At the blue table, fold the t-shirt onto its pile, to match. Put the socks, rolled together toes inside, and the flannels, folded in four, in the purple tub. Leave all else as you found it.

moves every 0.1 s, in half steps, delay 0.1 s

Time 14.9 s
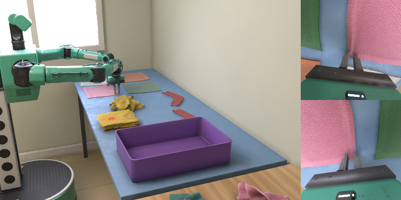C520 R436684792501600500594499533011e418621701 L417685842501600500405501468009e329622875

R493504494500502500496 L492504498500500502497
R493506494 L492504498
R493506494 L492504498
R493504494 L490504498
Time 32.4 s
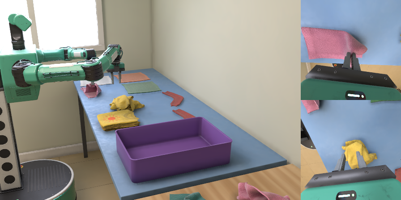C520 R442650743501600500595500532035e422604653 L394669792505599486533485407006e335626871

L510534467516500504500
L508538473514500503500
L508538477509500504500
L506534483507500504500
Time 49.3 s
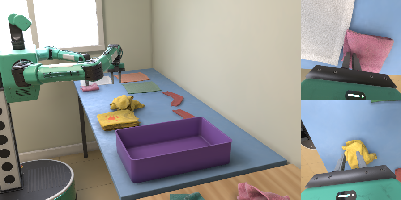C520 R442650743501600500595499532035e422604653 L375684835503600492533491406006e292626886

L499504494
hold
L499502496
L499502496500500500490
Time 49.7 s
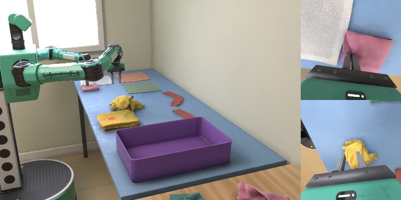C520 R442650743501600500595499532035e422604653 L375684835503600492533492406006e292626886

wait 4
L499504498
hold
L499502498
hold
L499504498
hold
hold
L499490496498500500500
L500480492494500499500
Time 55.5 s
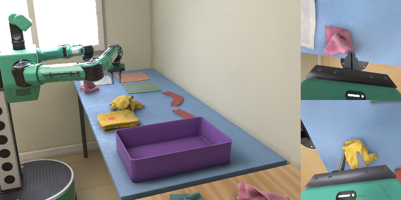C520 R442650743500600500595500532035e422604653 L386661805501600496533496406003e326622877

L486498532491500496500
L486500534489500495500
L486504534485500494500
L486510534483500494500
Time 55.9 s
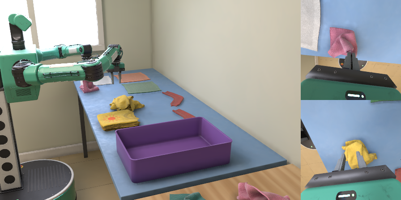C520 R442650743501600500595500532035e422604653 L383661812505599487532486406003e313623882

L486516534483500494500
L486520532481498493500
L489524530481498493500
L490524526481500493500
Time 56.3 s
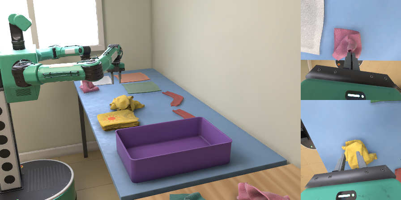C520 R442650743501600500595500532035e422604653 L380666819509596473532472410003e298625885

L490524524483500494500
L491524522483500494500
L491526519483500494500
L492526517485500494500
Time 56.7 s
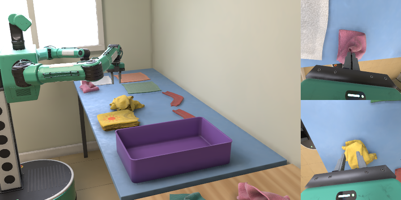C520 R442650743501600500595500532035e422604653 L379672825514591461530459414003e286626886

L492524515487500495500
L493522511487500495500
L496520509489500495500
L496516507491500496500
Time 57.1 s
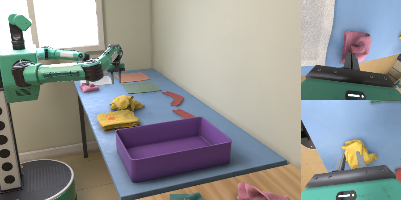C520 R442650743501600500595500532035e422604653 L377677828517586452528449419003e280627886

L497508503
hold
hold
hold
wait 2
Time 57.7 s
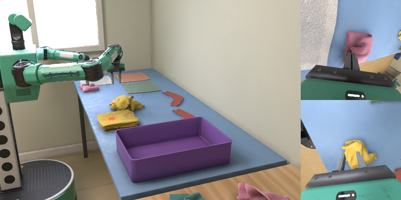C520 R442650743501600500595500532035e422604653 L377679829518585451528448420003e279627886

L499498496
hold
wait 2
L499488494503500503500
L502478490507500504500
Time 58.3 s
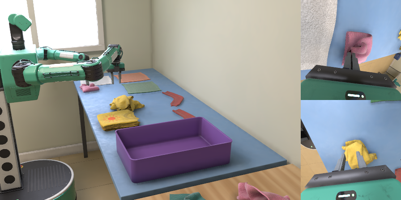C520 R442650743501600500595500532035e422604653 L377679828518585451528448419003e280627886

L506472485510500502500e527496500
L506470483512502503500e531492501
L505470481511502505500
L507470479513500505500
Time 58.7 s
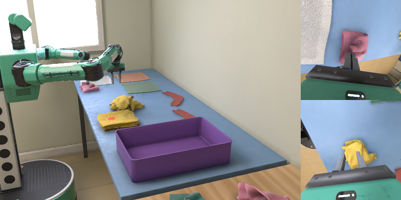C520 R442650743501600500595500532035e422604653 L378673825515589458529455415003e285625886

L508468477515500506500
L508468475515500506500
L511472472517500506500
L511474470519500507500
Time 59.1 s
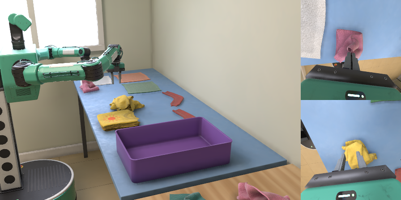C520 R442650743501600500595500532035e422604653 L380666821511594467531466411003e296625885

L515474464519500507500
L516474461519500507500
L516476459519500507500
L517480457519500507500
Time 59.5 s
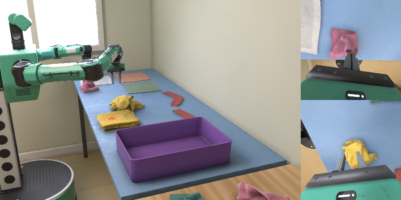C520 R442650743501600500595500532035e422604653 L384661813506598481532480407003e312624882

L517488455519500507500
L517494453519500507500
L518502451517502506500e576492465
L518510451514502503500e571490461
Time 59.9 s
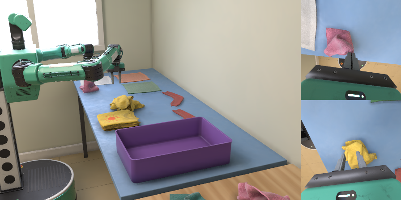C520 R442650743501600500595500532035e422603653 L388659803501600495533495406003e330621875

L518518451514500503500e568502459
L518520451514500503500e567506454
L516524450512500503500e560490457
L513526454512500503500e555476458
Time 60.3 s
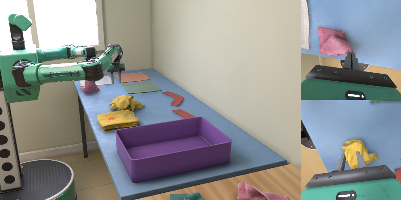C520 R442650743501600500595500532035e422603653 L392664792498600505532505405003e344620866

L512524460511500505500e548482462
L511522464509500504500e545498459
L510524467508500502500e538508462
L509526469508500502500e536494463
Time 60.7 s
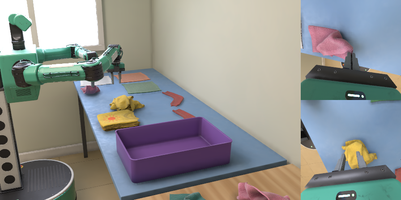C520 R442650742501600500595500532035e422604653 L395669784495599513532514406003e353619857

L507528471508500502500e533480467
L507526473508500502500
L506524477508500502500
L505524481506500501500
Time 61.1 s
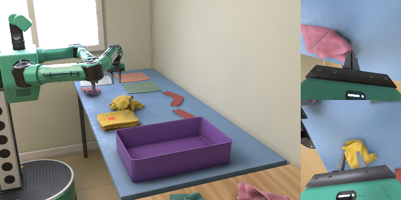C520 R442650742501600500595499532035e422604653 L397676778493598519532520407003e360617850

L504522482506500501500
L504518484
L500510492502500500500
hold
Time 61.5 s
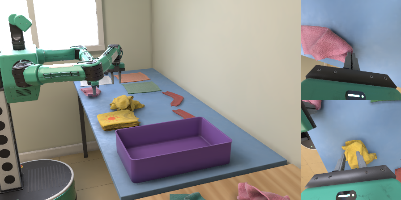C520 R442650742501600500595500532035e422604653 L399680774492597522531523408003e363619846

hold
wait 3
L498500501
hold
L498498501
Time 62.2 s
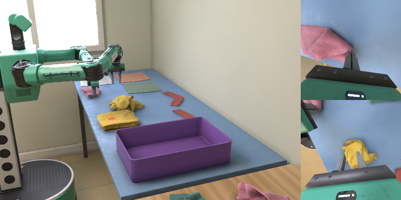C520 R442650742500600500595500532035e422604653 L398681774492597522531523408003e363619846

hold
hold
hold
L498498500502500500510
L499498498502500500513
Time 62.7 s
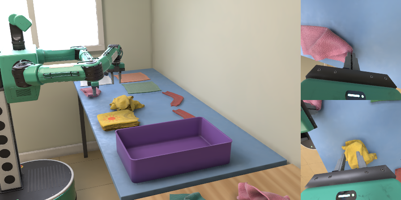C520 R442650742500600500595500532035e422604653 L398680774492597522531524408012e363619846

L501498496
L501498496500500500511
L499498496
L499496496500500500504
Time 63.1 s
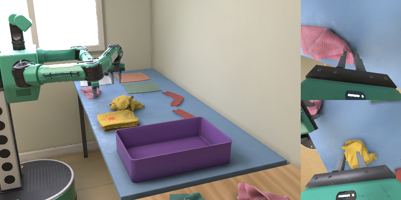C520 R442650742500600500595500532035e422604653 L399680774492597523531524408027e364619845

L499492496
L499486496497500497500
L499474496493500496500
L499464496492500498500
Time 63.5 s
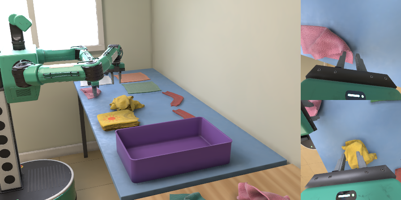C520 R442650742500600500595500532035e422604653 L399677773493598520532521408031e363618846

L498462500490502498500
L494464509489504495500
L483464527487504495500e465488543
L471464544486506497500e449486560
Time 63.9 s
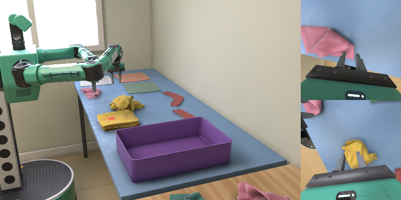C520 R442650742500600500595500532035e422604653 L398670775496599512530513406031e359615852

L463468559486508497500
L457476566486508497500
L460482564488506497500
L463492559492506498500
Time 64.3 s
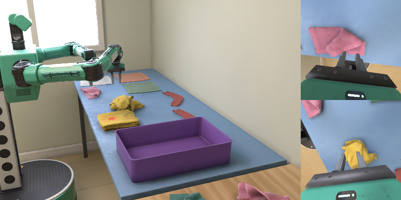C520 R442650743501600500595500532035e422604653 L390664788499600502525503403031e343615867

L465498553496506499500
L467500550498506500500
L470502546500506500500
L471506542502506500500
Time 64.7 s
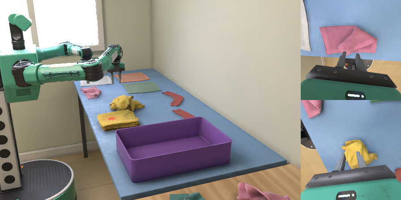C520 R442650743501600500595500532035e422604653 L383664800500600500520500402031e329616876

L472508539502506500500e456496522
L475508535500506500500
L478508530
L481510526500502500500
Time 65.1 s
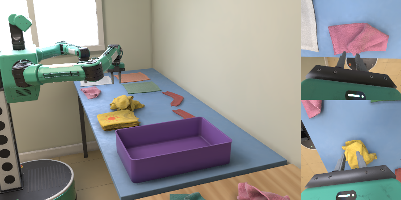C520 R442650743501600500595500532035e422604653 L378666808500600500517500401031e319616880

L488506516
hold
hold
hold
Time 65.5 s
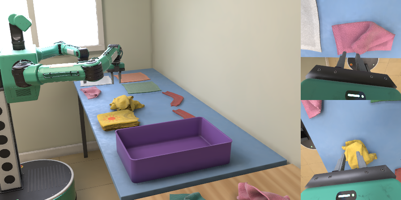C520 R442650743501600500595500532035e422604653 L376667810500600500516500401031e316616881

hold
L499498496500508500500
L499500494500516500500
L500500492500520500500
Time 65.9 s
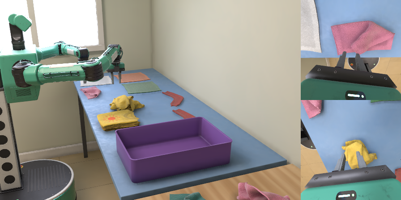C520 R442650743501600500595500532035e422604653 L376668809500600500510500401031e317616881

L500500492500524500500
L500502490500526500500
L500504490500528500500
L502506490500532500500
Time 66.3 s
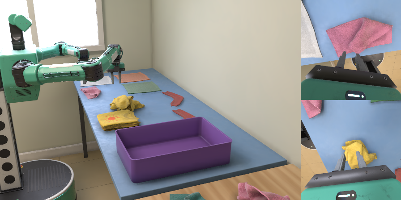C520 R442650743501600500595500532035e422604653 L377668808500600500491500400031e319617880

L503508488500534500500
L501510488500532500500
L500512490500532500500
L500514490500532500500
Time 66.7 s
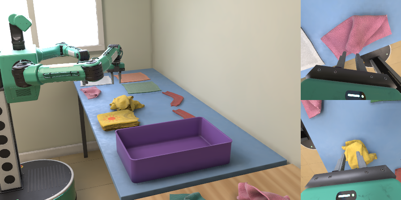C520 R442650743501600500595500532035e422604653 L377671805500600500466500406031e321618879

L500516490500530500500e509502496
L500518492500528500500
L500520492500526500500
L501528494500520500500
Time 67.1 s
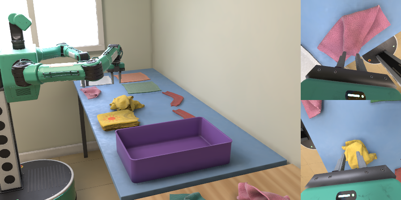C520 R442650743501600500595500532035e422603653 L378675804500600500446500416031e322619879

L501534496500514500500
L499524498
hold
L499498498
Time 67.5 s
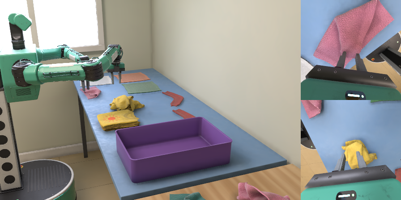C520 R442650743501600500595500532035e422603653 L378680803500600500441500419031e323622878

hold
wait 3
L498500500
L498502500
L498504500
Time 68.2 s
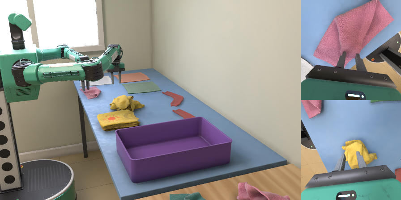C520 R442650743501600500595500532035e422603653 L378680803500600500441500419031e323622878

hold
L499502498
L499502498
L498502500
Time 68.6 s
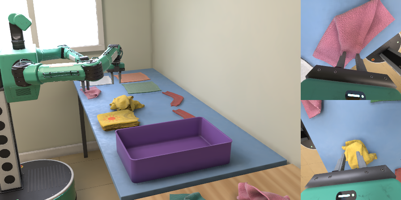C520 R442650743501600500595500532035e422603653 L378681803500600500441500419031e323622878

L500502500500500500492
L501500502
L501500502500502500493
L501500502
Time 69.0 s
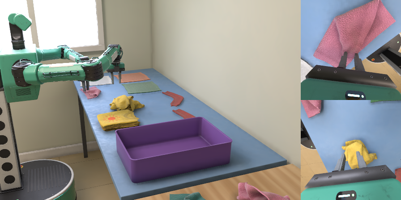C520 R442650743501600500595500532035e422603653 L378682804500600500441500419018e322623878

L501502504500500500496
L503502505
L503500503500500500495
L503500503
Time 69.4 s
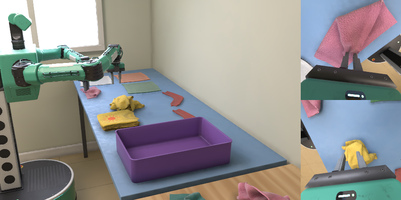C520 R442650743501600500595499532035e422603653 L379682805499600500441500419010e322623878

L501502504500500500496
L501502504
hold
hold
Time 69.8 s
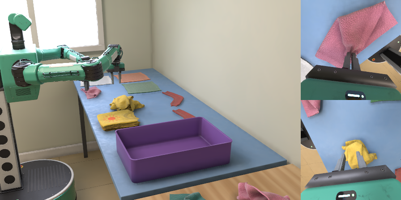C520 R442650742501600500595499532035e422603653 L380682805499600500441499419005e322623878

hold
L500502500502500499490
hold
L500502500500500500500
hold
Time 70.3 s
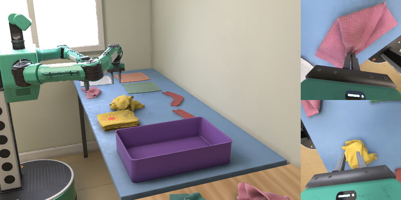C520 R442650742501600500595500532035e422603653 L380682806500600500441500419004e322623878

hold
hold
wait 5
L504484493500492500500
L511468488500484500500
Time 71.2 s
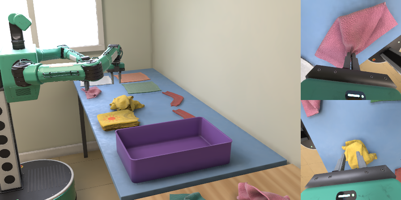C520 R442650743501600500595499532035e422603653 L380680805500600500443500418004e322622878

L516460483500478500500
L518456478500476498500
L520456476500474498500
L522460477500470500500
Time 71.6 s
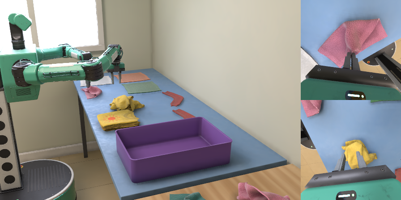C520 R442650743501600500595500532035e422603653 L384672801500600500458500409004e328619876

L522468478500470500500
L519476480500474500500
L516482483500478500500
L513488487500482500500
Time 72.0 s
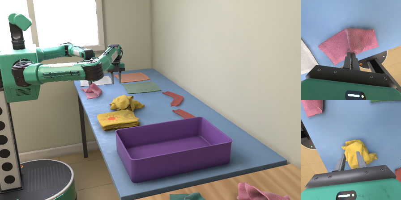C520 R442650743501600500595500532035e422603653 L389666797500600500477500403004e335617872

L508494492500490498500
L503498497500496498500
hold
hold
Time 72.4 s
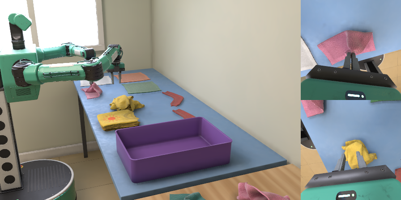C520 R442650743501600500595500532035e422603653 L390666796500600500481500402004e336617871

hold
hold
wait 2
L500496500500498500500
L511490496500492500500
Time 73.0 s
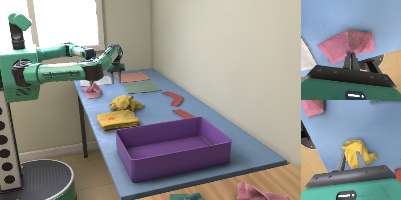C520 R442650742501600500595500532035e422603653 L390666796500600500481500402004e336617871

L524484493500486500500
L533480489500482500500
L536480488500478500500e529484480
L532484485500474500500
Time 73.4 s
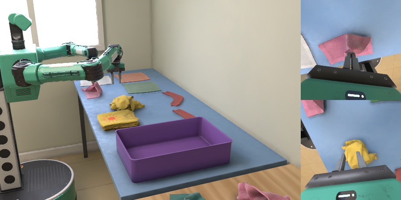C520 R442650743501600500595500532035e422604653 L396662795500600500492500400004e341615868

L527484480500472500500
L518490478500470498500
L509496478500470498500
L501502478500474500500
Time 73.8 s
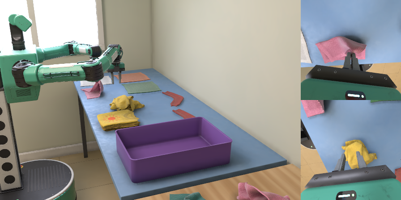C520 R442650742501600500595499532035e422604653 L402660791500600500514500401004e346613864

L495504476500476500500
L493506480500478500500
L490508483500484500500
L492504490500492500500
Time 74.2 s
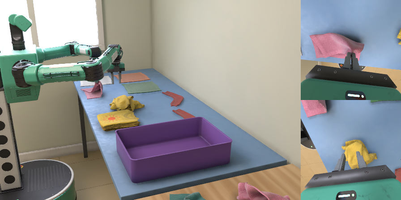C520 R442650742501600500595500532035e422604653 L401662786499600500530500405004e348614862

hold
L498498500
hold
L500500500500498500500
L509500498
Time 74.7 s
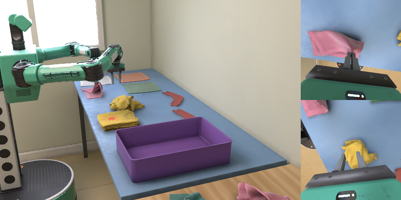C520 R442650742501600500595500532035e422604653 L401662785499600500533500405004e349615862

L519502496500496498500
L526504496500494498500
L524504495500494500500
L517504496500494498500
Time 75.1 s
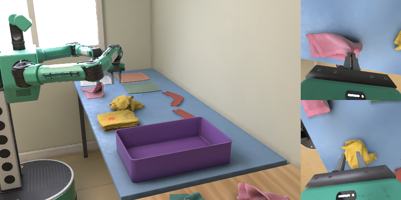C520 R442650742501600500595500532035e422604653 L406663785500600500536500407004e351615860

L510506494501494496500
L496508493501496494500
L484508490502498490500
L472510487503500486500
